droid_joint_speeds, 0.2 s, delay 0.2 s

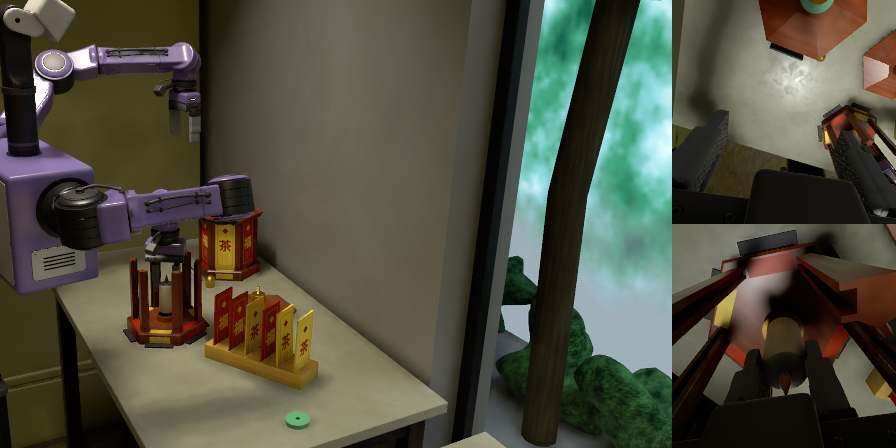R joints 96 21 69 113 -68 -84 66, 369 -7 119, 0 0 -100, 77 -64 0, 37. L joints 140 26 40 65 -5 -112 57, 581 260 437, 0 0 -100, 0 -100 0, 94. Torso joints 806. Base. Camera -452 -1529 885, 64 70 -32, 75 -66 5

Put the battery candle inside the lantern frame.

[-0.04, 0.00, -0.04, 0.02, -0.08, 0.05, 0.02, 0.64, 0.00, 0.00, 0.00, 0.00, 0.00, 0.00, 0.00, 0.00, 0.000, 0.000, 0.000, 0.00]
